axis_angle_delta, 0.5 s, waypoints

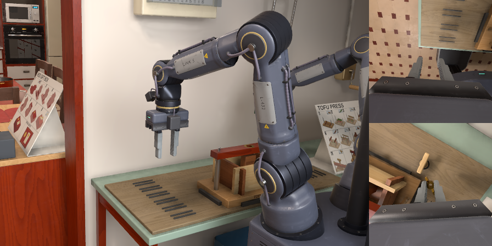R 531 -189 959, 22 13 -97, 53 -85 0, 16. L 334 376 1033, 0 0 -100, -1 -100 0, 37. Base. Camera -591 919 1402, 81 -53 -25, -53 -84 5

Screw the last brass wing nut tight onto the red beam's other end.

right position: -4.8 13.5 3.3; rotation: 0.01 0.01 1.00 38.6; gripper: 0.0
left position: 0.0 0.0 0.0; rotation: 0.21 -0.67 -0.71 0.1
base: 0.0 0.0 0.0
